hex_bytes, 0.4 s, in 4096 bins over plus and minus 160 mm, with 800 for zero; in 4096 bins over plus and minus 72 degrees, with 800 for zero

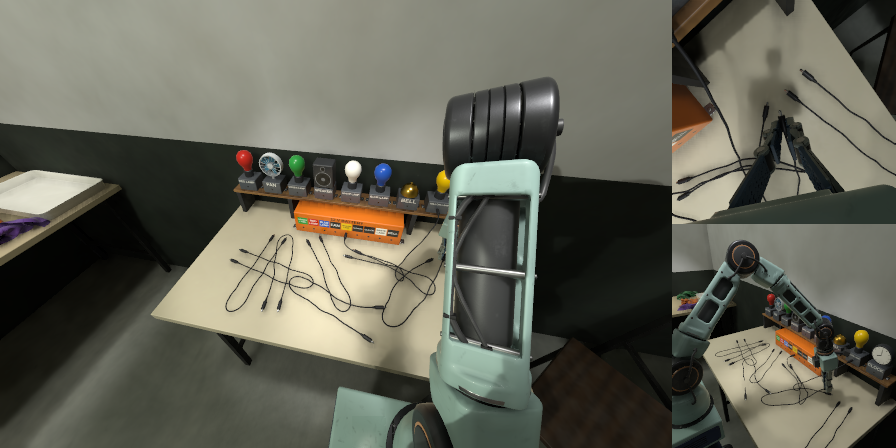R 371 599 479, 10 98 14, 83 0 -56, 11. Base. Camera 1511, 0 68 73, 100 0 0

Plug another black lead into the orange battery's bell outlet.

7BE4B83E5825806720FFF800800800
